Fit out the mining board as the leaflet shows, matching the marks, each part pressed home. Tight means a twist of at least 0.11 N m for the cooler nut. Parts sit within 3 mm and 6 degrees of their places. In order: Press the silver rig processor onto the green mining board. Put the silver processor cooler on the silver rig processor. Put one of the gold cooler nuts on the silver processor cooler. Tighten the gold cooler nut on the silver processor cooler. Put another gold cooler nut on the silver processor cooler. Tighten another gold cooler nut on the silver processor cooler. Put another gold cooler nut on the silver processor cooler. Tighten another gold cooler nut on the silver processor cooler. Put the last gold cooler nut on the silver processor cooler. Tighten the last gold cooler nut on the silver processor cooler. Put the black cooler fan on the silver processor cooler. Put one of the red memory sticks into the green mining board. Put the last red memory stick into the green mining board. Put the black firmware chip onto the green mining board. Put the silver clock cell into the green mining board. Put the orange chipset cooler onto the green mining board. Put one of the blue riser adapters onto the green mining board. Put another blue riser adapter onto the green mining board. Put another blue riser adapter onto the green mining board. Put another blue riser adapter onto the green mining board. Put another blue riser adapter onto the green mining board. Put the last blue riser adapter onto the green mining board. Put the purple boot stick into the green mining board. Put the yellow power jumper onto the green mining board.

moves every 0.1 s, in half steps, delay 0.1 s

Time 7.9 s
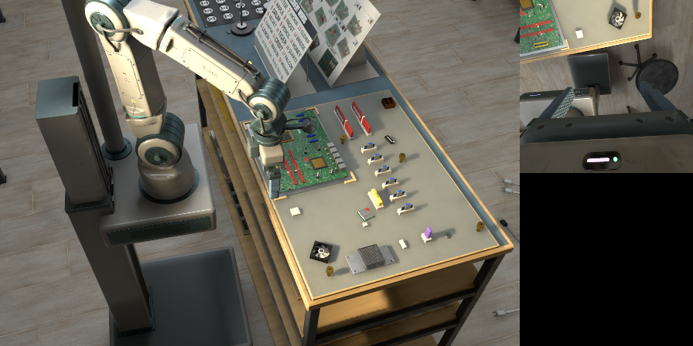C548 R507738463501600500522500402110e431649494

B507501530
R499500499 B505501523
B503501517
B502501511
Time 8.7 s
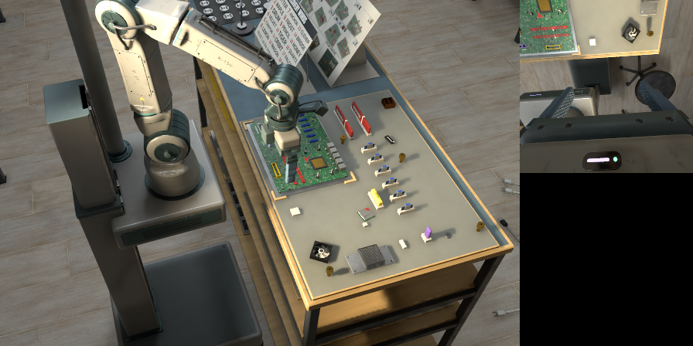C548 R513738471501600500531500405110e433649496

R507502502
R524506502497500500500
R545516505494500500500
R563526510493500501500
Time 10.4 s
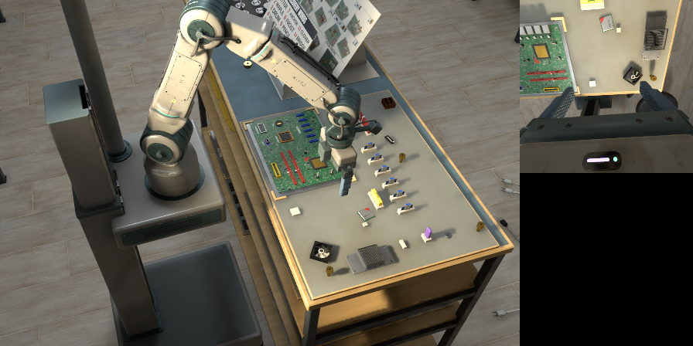C548 R547760480500600500531500405110e474655495

R532476508500498500460
R563480515500496500460
R588498519500494500475
R600534523500492500500
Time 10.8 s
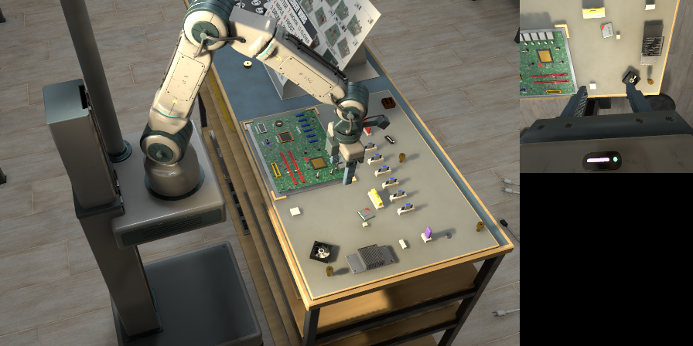C548 R553757482500600500533500405065e477656495

R590572521500490500500
R563604515500490500500
R539622510500490500500
R522628507500490500500
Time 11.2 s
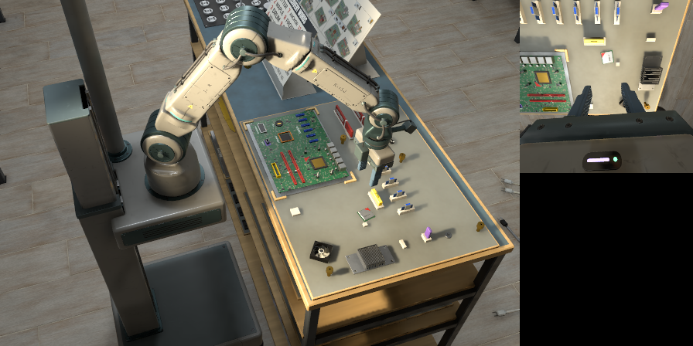C548 R571769486499600500539500408049e496666494

R513622505501490499500
R504606502500492497500
R500584500
R500562500500498500500
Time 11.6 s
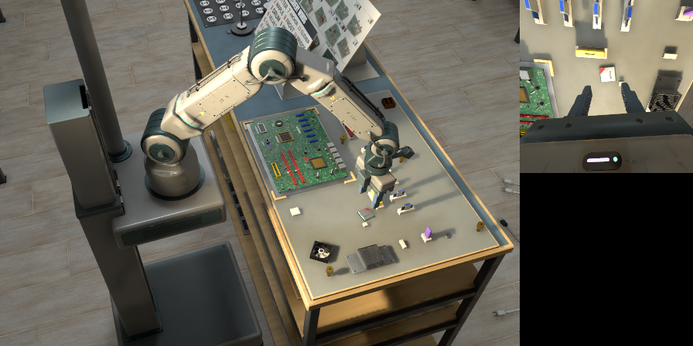C548 R574794487500600500545500411049e509677493

R500542500500498500500
R501522499
hold
R500500500
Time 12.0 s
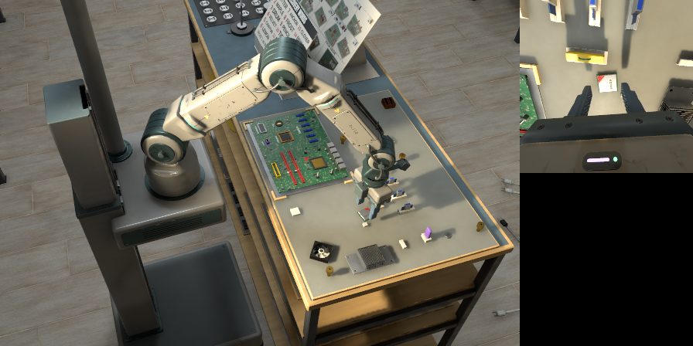C548 R574804487500600500546500411049e513682492

hold
hold
R501506499500498500500
R504514499500496500500
R504520499
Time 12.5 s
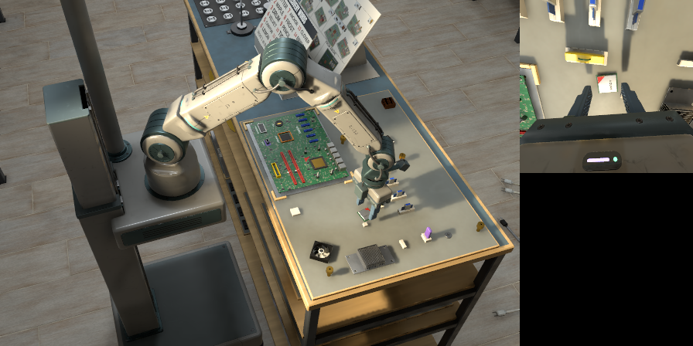C548 R575805487500600500547500412049e513683492

R501516499
R500512500
R500508500
hold
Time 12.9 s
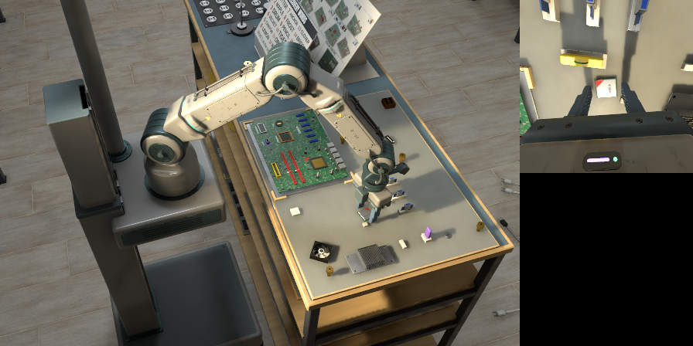C548 R575808486500600500547500412049e515685492

R500502500
hold
hold
R500500500500500500479
hold
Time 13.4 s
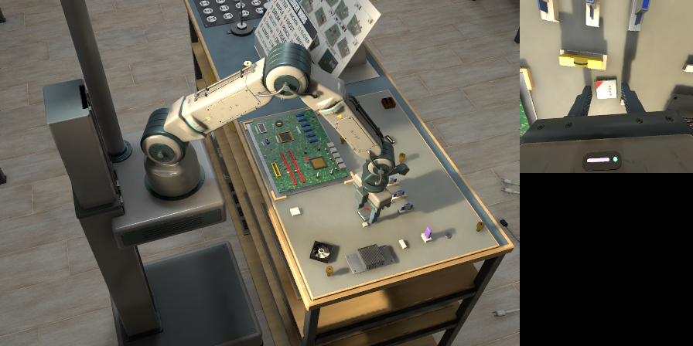C548 R575808486500600500547500412048e515685492

hold
R500500500
hold
R500500500500500500493
R500500500500500500504
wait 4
R499478501500492500500
R494454508500482500500
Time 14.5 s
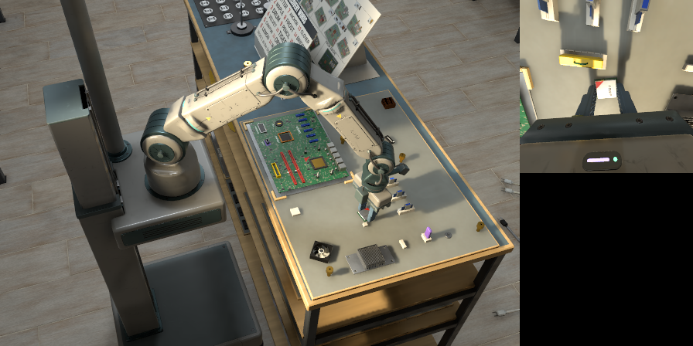C548 R575808486500600500547500412033e515685492

R477432532500462500500
R459428559500444500500
R444444584500428500500
R435466595500418500500
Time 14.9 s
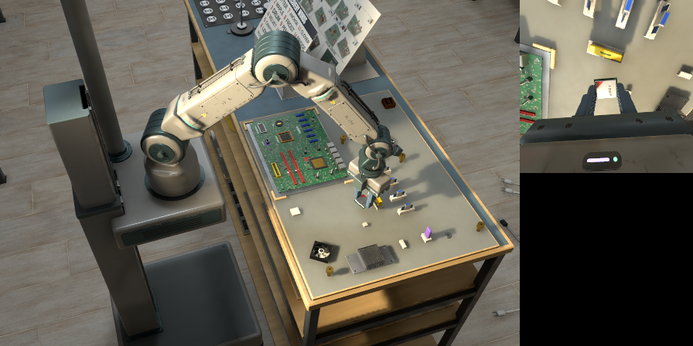C548 R571797492500600500568500426033e508676493

R433486599501414501500
R433494599501416501500
R432502600500418500500
R432508600500420500500
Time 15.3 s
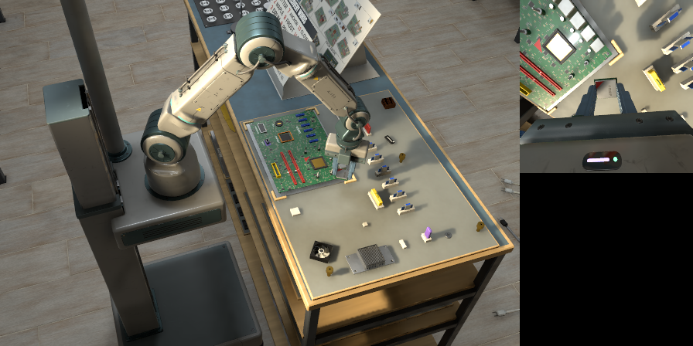C548 R556792515500600500599500484033e498668499

R441524587500434500500
R456540565501450501500
R476546536501470501500
R491540514500486500500
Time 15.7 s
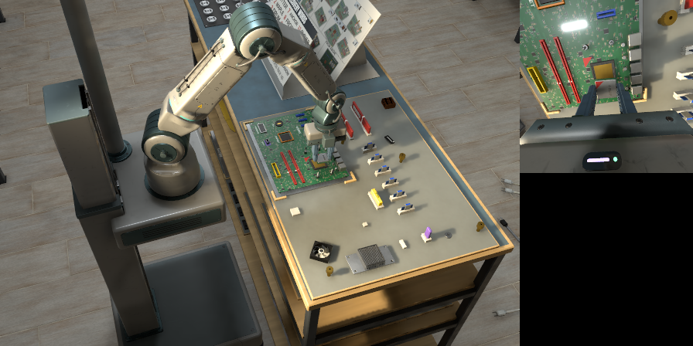C548 R545797530500600499597500525033e499668503

R500522503500496500500
hold
hold
hold
